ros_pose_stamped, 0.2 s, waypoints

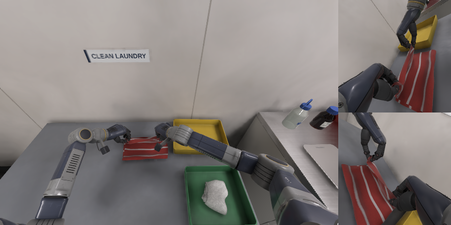R 552 49 89, 17 13 -98, 77 60 21, 0, tips 13 40 125, 21 51 126, 4 51 126, -13 47 122, -27 49 109. L 540 231 88, 16 -14 -98, -72 66 -21, 0, tips 16 -43 122, 20 -58 125, 4 -57 124, -13 -54 122, -28 -56 110. Base. Head 0 44. Camera 116 1 707, 72 0 -70, 0 -100 0
right_pose: {position: {x: 0.5519, y: 0.0488, z: 0.0892}, orientation: {x: 0.438, y: 0.893, z: 0.093, w: 0.047}}
right_gripper: {position: 0.0000}
right_thumb: {thumb_x: 0.0131, thumb_y: 0.0403, thumb_z: 0.1248}
right_index: {index_x: 0.0208, index_y: 0.0510, index_z: 0.1258}
right_middle: {middle_x: 0.0037, middle_y: 0.0513, middle_z: 0.1261}
right_ring: {ring_x: -0.0126, ring_y: 0.0474, ring_z: 0.1218}
right_little: {little_x: -0.0271, little_y: 0.0491, little_z: 0.1092}
left_pose: {position: {x: 0.5396, y: 0.2314, z: 0.0884}, orientation: {x: -0.403, y: 0.909, z: -0.097, w: 0.044}}
left_gripper: {position: 0.0000}
left_thumb: {thumb_x: 0.0158, thumb_y: -0.0431, thumb_z: 0.1221}
left_index: {index_x: 0.0205, index_y: -0.0577, index_z: 0.1249}
left_middle: {middle_x: 0.0042, middle_y: -0.0566, middle_z: 0.1241}
left_ring: {ring_x: -0.0125, ring_y: -0.0536, ring_z: 0.1218}
left_little: {little_x: -0.0277, little_y: -0.0556, little_z: 0.1095}
base: {forward: 0.0000, left: 0.0000, turn_left: 0.000}
head: {pan: -0.001, tilt: 0.766}

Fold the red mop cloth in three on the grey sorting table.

right_pose: {position: {x: 0.5346, y: 0.0483, z: 0.0675}, orientation: {x: 0.438, y: 0.894, z: 0.087, w: 0.045}}
right_thumb: {thumb_x: 0.0166, thumb_y: 0.0593, thumb_z: 0.1174}
right_index: {index_x: 0.0198, index_y: 0.0402, index_z: 0.1210}
right_middle: {middle_x: 0.0043, middle_y: 0.0455, middle_z: 0.1234}
right_ring: {ring_x: -0.0126, ring_y: 0.0477, ring_z: 0.1219}
right_little: {little_x: -0.0278, little_y: 0.0496, little_z: 0.1091}
left_pose: {position: {x: 0.5222, y: 0.2302, z: 0.0676}, orientation: {x: -0.404, y: 0.910, z: -0.090, w: 0.037}}
left_thumb: {thumb_x: 0.0168, thumb_y: -0.0509, thumb_z: 0.1188}
left_index: {index_x: 0.0205, index_y: -0.0505, index_z: 0.1225}
left_middle: {middle_x: 0.0043, middle_y: -0.0550, middle_z: 0.1234}
left_ring: {ring_x: -0.0125, ring_y: -0.0535, ring_z: 0.1218}
left_little: {little_x: -0.0276, little_y: -0.0556, little_z: 0.1095}
